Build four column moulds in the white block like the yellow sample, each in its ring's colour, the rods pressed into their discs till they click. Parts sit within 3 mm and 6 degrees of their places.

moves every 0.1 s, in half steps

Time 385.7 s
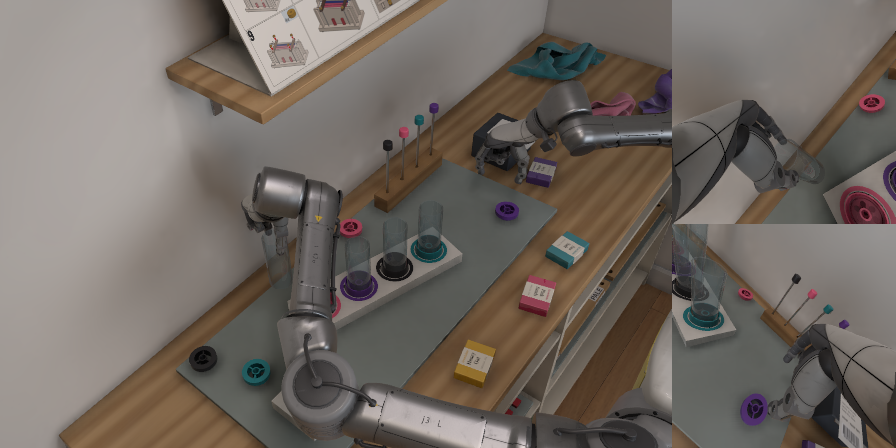C544 R571741533500600500413500549045t512509634i516593636m507547580r489543571e680712520 L450729478500600500551499414028t513482634i517422635m507453571r489455562e479701371

L507496493t501483498m500499497r500499498
L519490485499500499500t501483497r500499499
L533484474499500496500t501483497
L546480464496500493500t501483497
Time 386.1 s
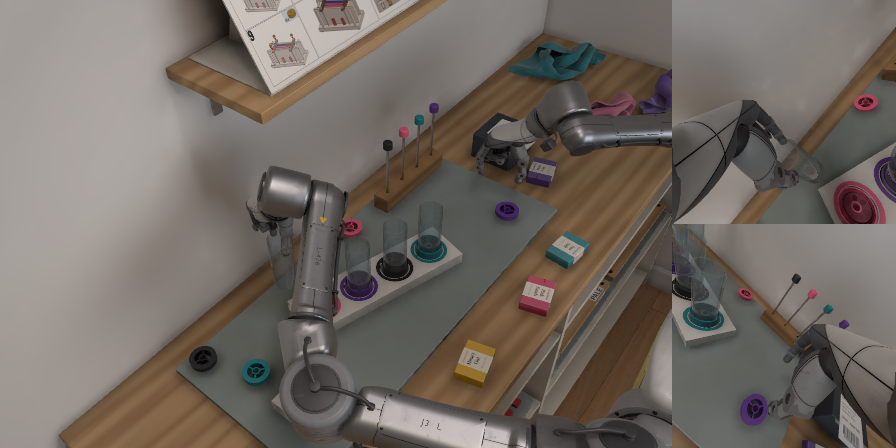C544 R571741533500600500413500549045t512509634i516593636m507547580r489543571e680712520 L454728475501600499551498414029t513482634i517422635m507452568r489454560e478701368

L555480462496500490500t501483497e493488476
L559482460496500490500t501484497e494486473
L556486460495500491500t501484497
L547492466496502493500t501483497
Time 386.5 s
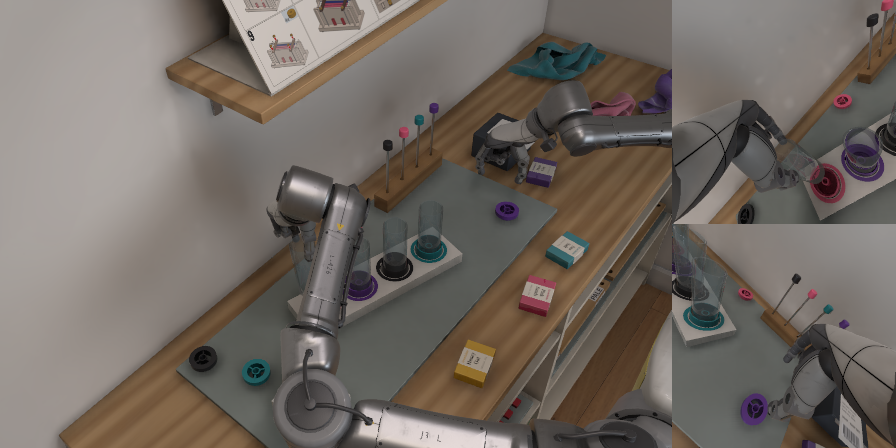C544 R571741533500600500413500549045t512509634i516593636m507547580r489543571e680713520 L466725467507600496550493414029t513482634i517422635m507452568r489454560e476699362

L534502475497502494500t501483497
L519512485497500494500t501483497
L509514492t501483497
Lt501483498
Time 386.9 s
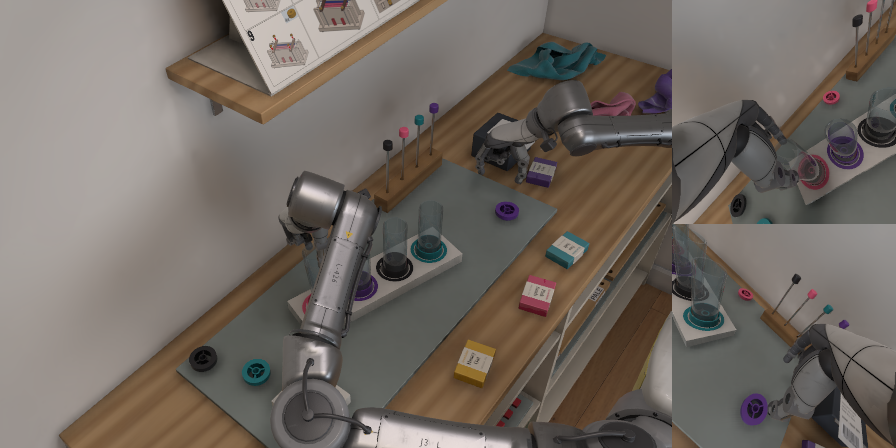C544 R571741533500600500413500549045t512509634i516593636m507547580r489543571e680713520 L471727464510599495550490414029t513482634i517422635m507452568r489454560e476700359

L500502497t501483498
Lt501483497
Lt501483497i501516497
Lt501483497
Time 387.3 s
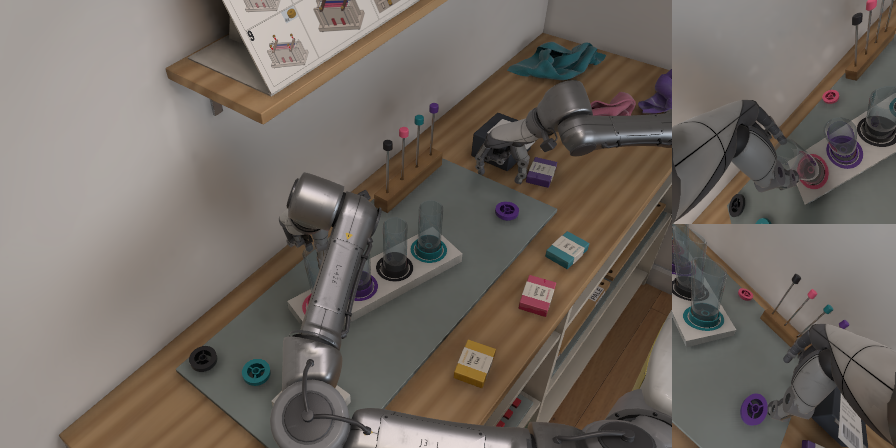C544 R571741533500600500413500549045t512509634i516593636m507547580r489543571e680713520 L471727464511599494550490414029t513482634i517422635m507452568r489454560e476700359

Lt502483497
L502500496t501484497i502517496
L502504496t501484497
L500512497t501484497
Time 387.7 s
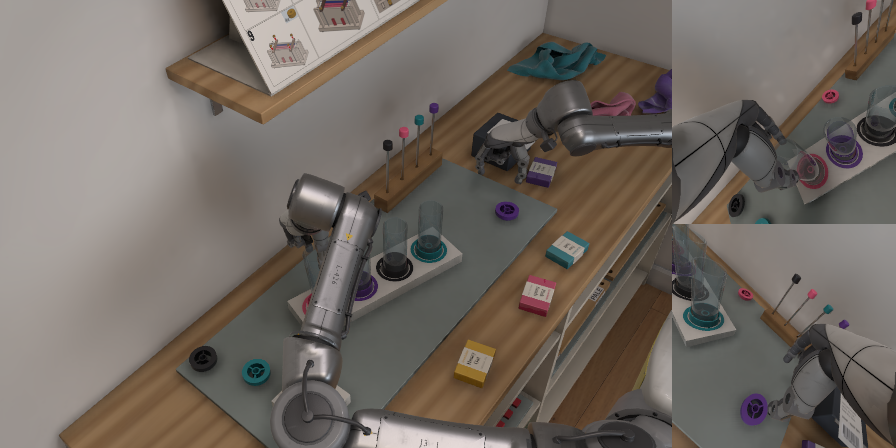C544 R571741533500600500413500549045t512509634i516593636m507547580r489543571e680713520 L471728464511599494550490414029t513482634i516422635m507452568r489454560e476700359

L500518497t501483497
L500522497t501483497
L500524497t501483497
L502528496t501483498
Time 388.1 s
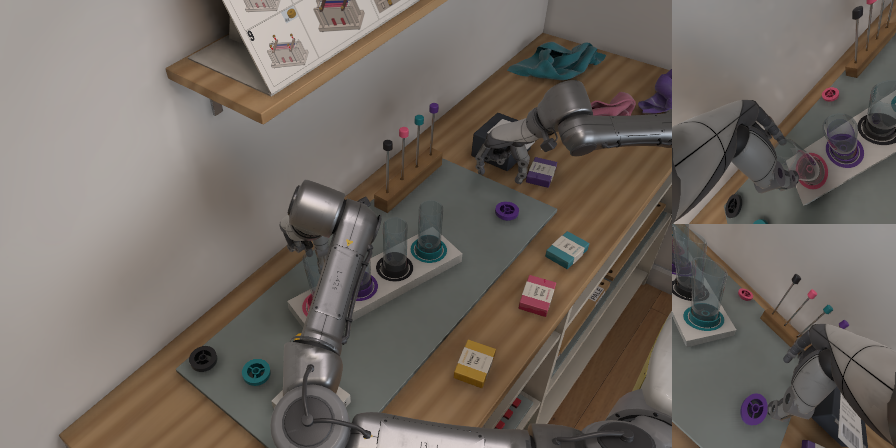C544 R571741533500600500413500549045t512509634i516593636m507547580r489543571e680713520 L471731464510599495550490414029t513483634i516423635m507452568r489454560e476703359

L502528496t501483498i502515497
L500522497t501483497
Lt501483497
Lt501483497
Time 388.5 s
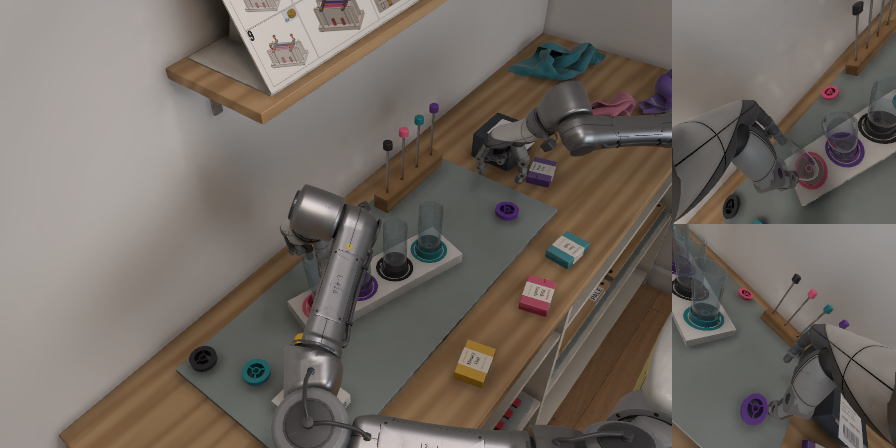C544 R571741533500600500413500549045t512509634i516593636m507547580r489543571e680713520 L471733464510599495550490414029t513483633i516423635m507452568r489454560e476704358

Lt501483498
Lt501483498
L502506496t501483498
L502492496t501483498
L502480496t501483498
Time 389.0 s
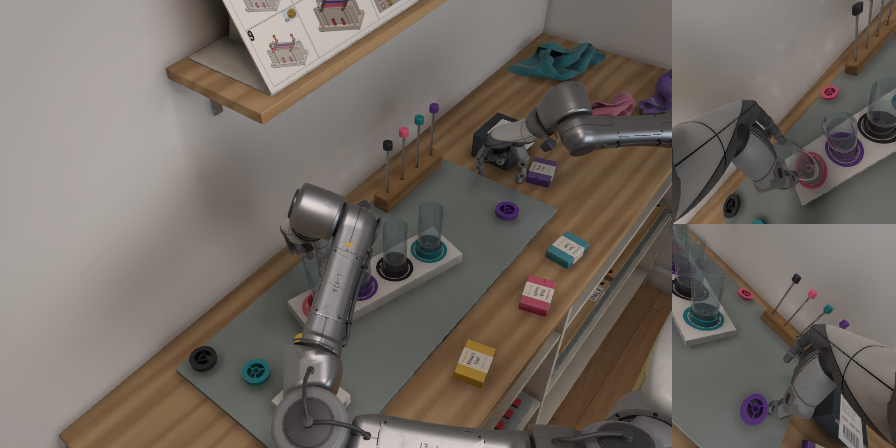C544 R571741533500600500413500549045t512509634i516593636m507547580r489543571e680713520 L471732464511599494550490414029t513483634i516422635m507452568r489454560e476703358

L503470497t501482497
L503468497t501482497
L502478496t501483497
Lt501483497
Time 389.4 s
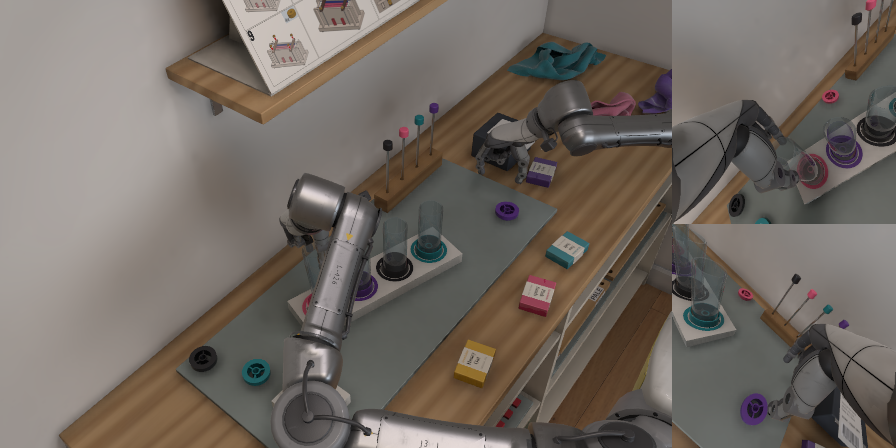C544 R571741533500600500413500549045t512509634i516593636m507547580r489543571e680713520 L471727464510599494550490414029t513482634i516422635m507452568r489454560e476701359

R500498497 L500496497t501483497
Lt501483497
Lt501483497
Lt500483497
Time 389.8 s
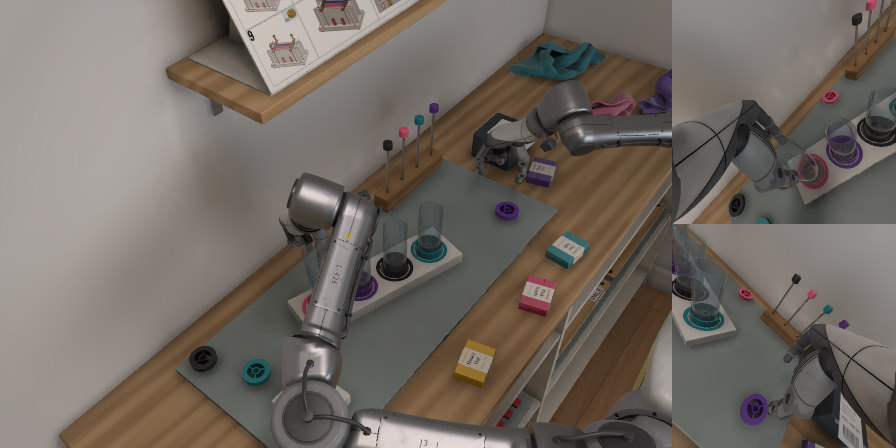C544 R571741533500600500413500549045t512509634i516593636m507547580r489543571e680713520 L471727464511599494550490414029t513482634i516422635m507452568r489454560e476700359

L499500499t500483498
L496506498t500483497
L497512497t500483497
L500518497t500483497
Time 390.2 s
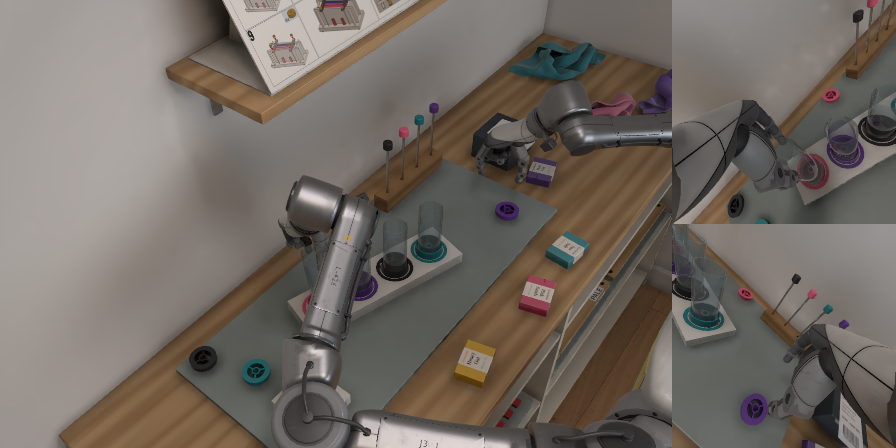C544 R571741533500600500413500549045t512509634i516593636m507547580r489543571e680713520 L470729464511599494550490414029t513482634i516422635m507452568r489454560e476701359

L500522497t500483497
L500526497t500483497
L500522497501500499500t500483497
L502514496t500483498
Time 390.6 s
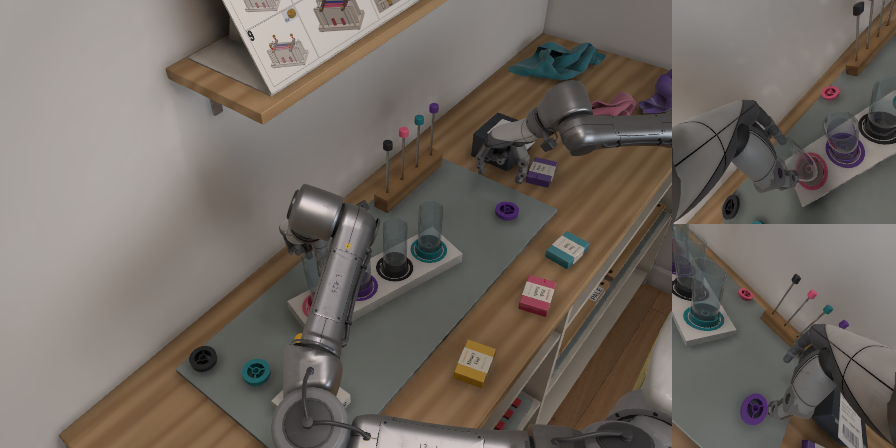C544 R571741533500600500413500549045t512509634i516593636m507547580r489543571e680713520 L470733464511599495550490414029t513482634i516422635m507452568r489454560e476704359

L502516496t500484498
Lt500484498
Lt500483497
Lt500483497
